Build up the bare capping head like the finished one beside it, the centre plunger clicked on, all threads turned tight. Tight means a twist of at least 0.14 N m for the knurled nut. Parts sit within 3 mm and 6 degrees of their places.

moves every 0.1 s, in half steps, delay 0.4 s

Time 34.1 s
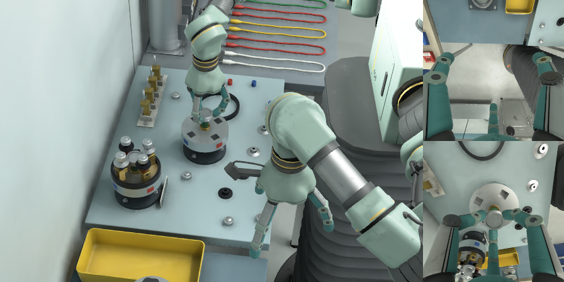C544 R500781568500600500561500421032t500477645i521514645m478512646e528722633 L535731443500600500459500591142t500582647i571459647m429459647e584702403

R503528503
hold
R503526503
hold
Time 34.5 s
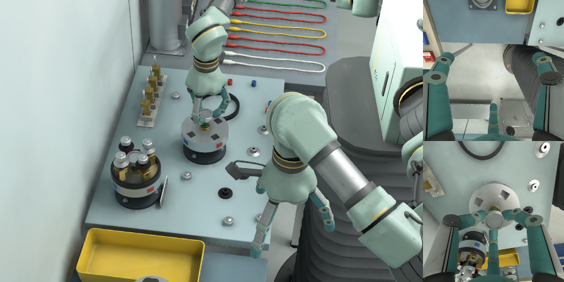C544 R500782568499600500561500421032t500478645i521513645m478512645e528723633 L535731443500600500459500591142t500582647i571459647m429459647e584701403

hold
R503514503
R503506503
R503500503
R503498503
R503498503
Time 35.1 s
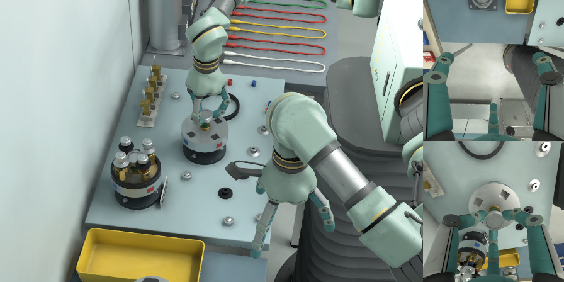C544 R500783568499600500561500421032t500478645i521513645m479512645e528723633 L535731443500600500459500591142t500582647i571459647m429459647e583701403

R503498503
hold
hold
hold
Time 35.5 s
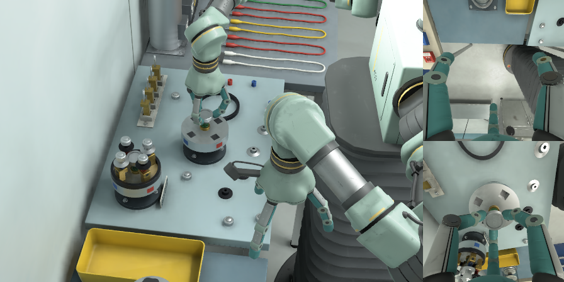C544 R500782568500600500561500421032t500478645i521513645m478512645e528723633 L535731443501600500459500591142t500582647i571459647m429459647e583701403

R503496503
hold
R503494503
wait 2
R503496503t500515494i481488491m520488490
R503494503t500500499i499500500m501500500
R503478503t500499500i501501500m499501500
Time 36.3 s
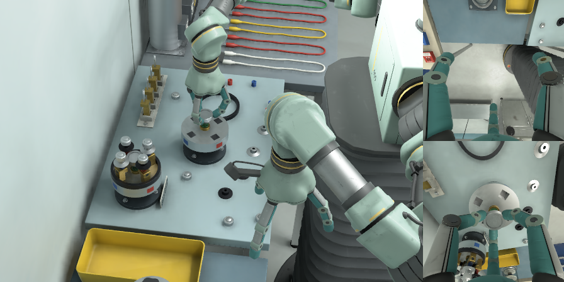C544 R500782568500600500561500421032t500477645i521513645m478512646e528722633 L535731443500600500459500591142t500582647i571459647m429459647e584701403

R501462503t500498500i502501500m498501500
R501460503t500497500i503501500m498501500
R502472501
Rt500496500m498502500
Rt500496501i502501501m498501500
Rt500496501i502501501m498501500
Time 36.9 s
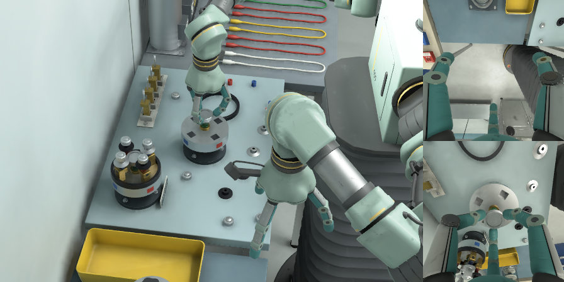C544 R500780569500600500561500421037t500475645i523514646m475514647e528721633 L535731443500600500459500591142t500582647i571459647m429459647e584702403

hold
R499488504t500504500i496497500m504498500
R492470510500502500500i496497500
R468458525500506500500
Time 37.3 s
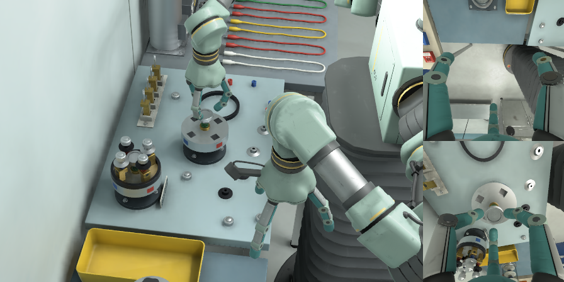C544 R500777568500600500561500421044t500470646i526516646m473515646e528719633 L535731443500600500459500591142t500582647i571459647m429459647e584702403

R435458550500514500500t500504499i495497498m505497498
R404472573500518500500t500513495i484490492m516491492
R383490589500522500500t500503499i495497498m505497498
R375508595500524500500t500508497i489493495m511494495
R375524595499524502500t500493503i509505504m492505504
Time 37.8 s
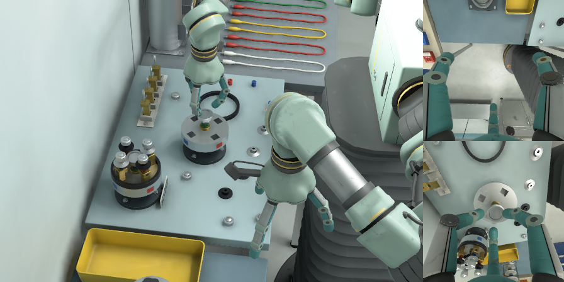C544 R498774569500600500561500421038t500473646i523514647m476514647e528717633 L535731443500600500459500591142t500582647i571459647m429459647e584702403

R383544589499522502500m492505504
R395566579501520503500
R420584562501516503500
R451594538i502501501
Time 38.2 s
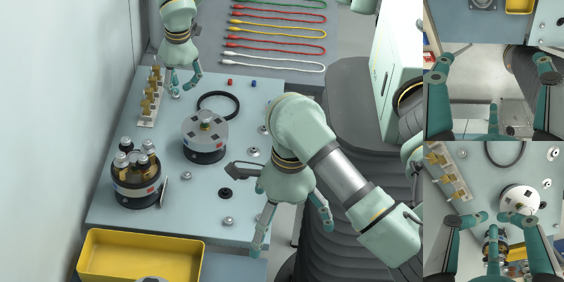C544 R481771582501600500552500414018t500481644i513508643m486508642e529713634 L535731443500600500459500591142t500582647i571459647m429459647e584702403

R481590519
R497574508
R501550503
R504530501
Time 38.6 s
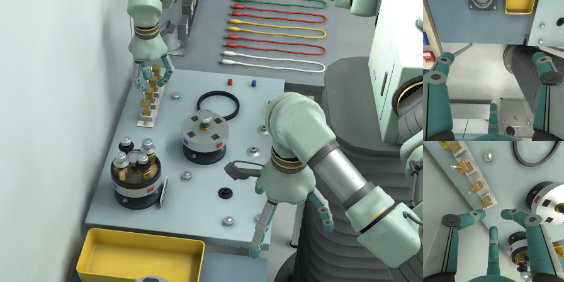C544 R463780595501600500541499409034t500475646i521512646m478513646e526718627 L535731443500600500459500591142t500582647i571459647m429459647e584702403

R504516501
R504506501
hold
hold
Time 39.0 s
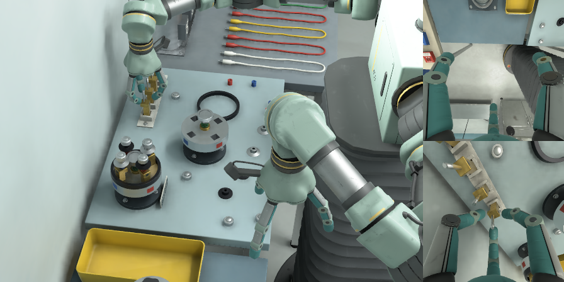C544 R460793597500600500539500408035t500475646i522513647m478513646e525726623 L535731443500600500459500591142t500582647i571459647m429459647e584702403

hold
R504504499
R504512499500502500500
R504524499
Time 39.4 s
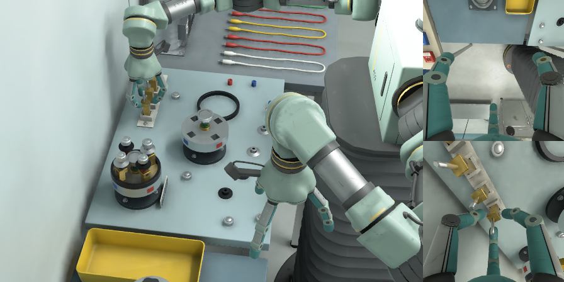C544 R460795597500600500539500408035t500475646i522513647m478513646e525727623 L535731443500600500459500591142t500582647i571459647m429459647e584702403

R504532501
R504530501
R504524501
hold
hold
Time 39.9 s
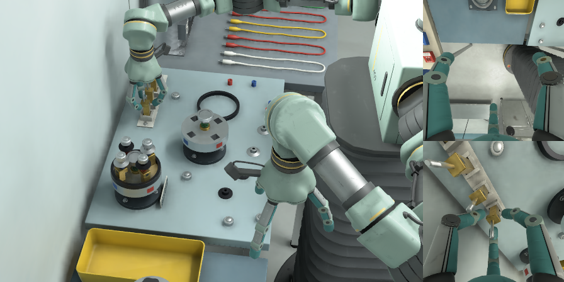C544 R460798597500600500539500408035t500475646i522513647m478513646e525728623 L535731443500600500459500591142t500582647i571459647m429459647e584702403

hold
R503498503
hold
hold
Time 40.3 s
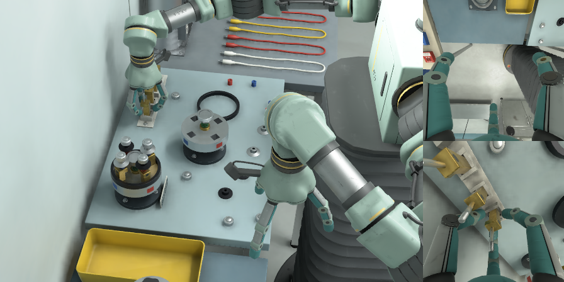C544 R460802597500600500539500408035t500475646i522513647m478513646e525731621 L535731443500600500459500591142t500582647i571459647m429459647e584702403

Rt500504500i496498500m504498500
hold
Rt500504500i496498500m504498500
Rt500504500i495497500m504497500
Rt500504500m504498500
Rt500504500i495497500m504497500
Rt500504500i495497500m504498500
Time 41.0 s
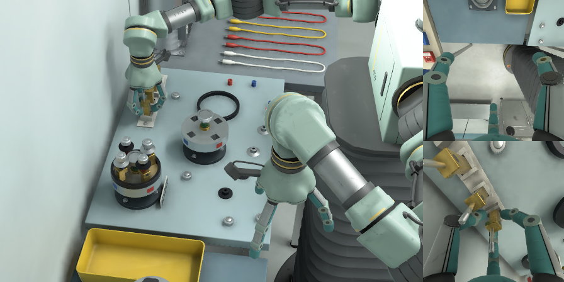C544 R460802597500600500539500408028t500478646i519511647m481511646e525731621 L535731443500600500459500591142t500582647i571459647m429459647e584702403

Rt500504500i499500500m500499500
Rt500501500i497499499m502499499
Rt500504498i493496496m507496497
Rt500506496i489493493m511494494
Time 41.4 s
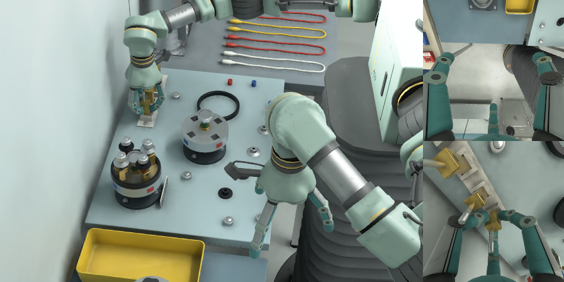C544 R460802597500600500539500408020t500482646i516509647m484509647e525731621 L535731443500600500459500591142t500582647i571459647m429459647e584702403

Rt500508496i488493493m512493494
R503490503m511494494
R504480501i489495495
R504458501
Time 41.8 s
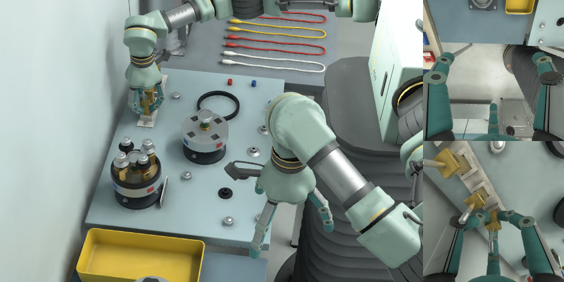C544 R460802597500600500539500408018t500483647i515509647m485509647e525731621 L535731443500600500459500591142t500582647i571459647m429459647e584702403

R504432501
R515406494500494500500
R537386485500482500500
R567382472500470500500
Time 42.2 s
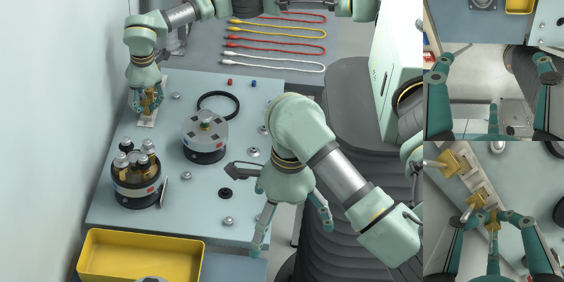C544 R460801597500600500539500408016t500484646i514508646m486508646e525731622 L535731443500600500459500591142t500582647i571459647m429459647e584702403

R591390461500458500500e519442561
R608404454501452498500
R617420449499446497500
R622434444499444497500
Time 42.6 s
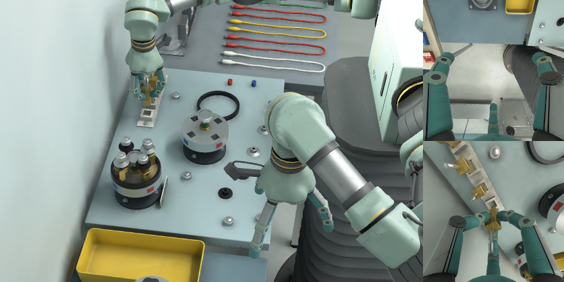C544 R462787595500600500543500410016t500484646i514508646m486508646e526723625 L535731443501600500459500591142t500582647i571459647m429459647e584702403

R627450442499442497500
R630472440498440499500
R629496442501440498500
R612526449501448498500
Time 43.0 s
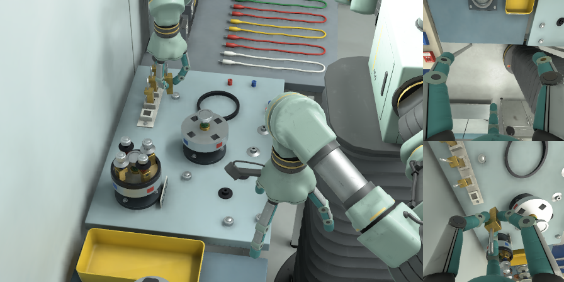C544 R479772588500600501565501424016t500484646i514508646m486508646e529714636 L535731443500600500459500591142t500582647i571459647m429459647e584702403

R584552463501460498500
R552564477499476497500
R527560490498488499500
R511544498
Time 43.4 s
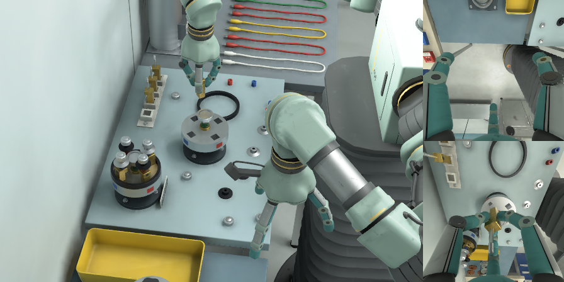C544 R499768578499600501586501450016t500484646i514508646m486508646e532710640 L535731443500600500459500591142t500582647i571459647m429459647e584702403

R504526499
R504514501
hold
hold
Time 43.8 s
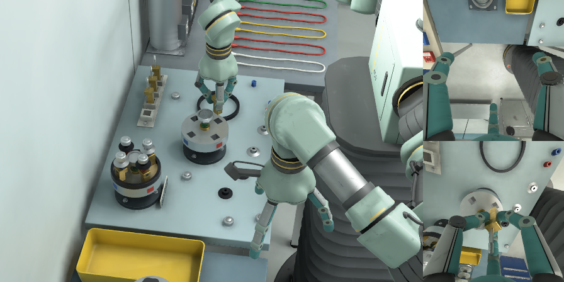C544 R507778574500600501593500462016t500484646i514508646m486508646e531716640 L535731443501600500459500591142t500582647i571459647m429459647e584701403

hold
R501496503
hold
hold
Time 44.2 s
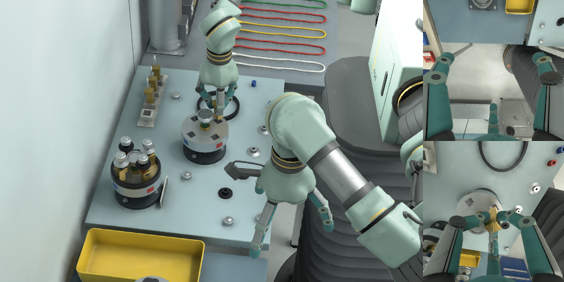C544 R508781574500600500593500462016t500484646i514508646m486508646e531719640 L535731443500600500459500591142t500582647i571459647m429459647e584701403

hold
R501504503500502500500
R503512503500504500500
R503516503
R504514501
R502512501
R502510501
R501508503
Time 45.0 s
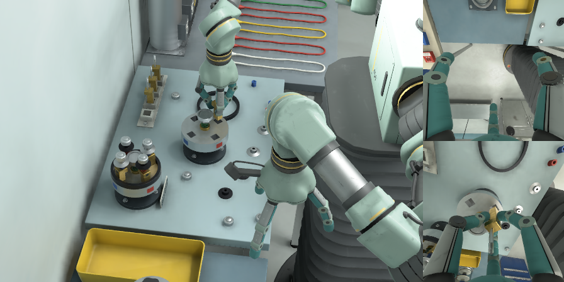C544 R507782574500600500592500462016t500484646i514508646m486508646e532719640 L535731443500600500459500591142t500582647i571459647m429459647e584701403

hold
hold
hold
hold
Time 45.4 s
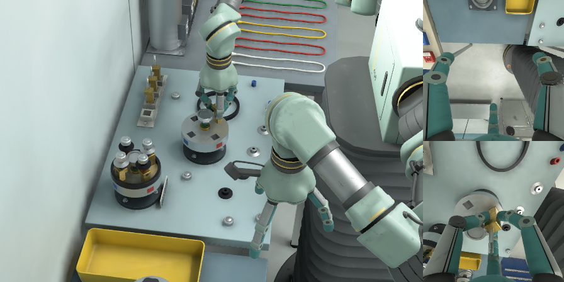C544 R508784574500600500592500461016t500484646i514508646m486508646e532721640 L535731443500600500459500591142t500582647i571459647m429459647e584701403

R504510501
R504524501
R504528501
R502520501
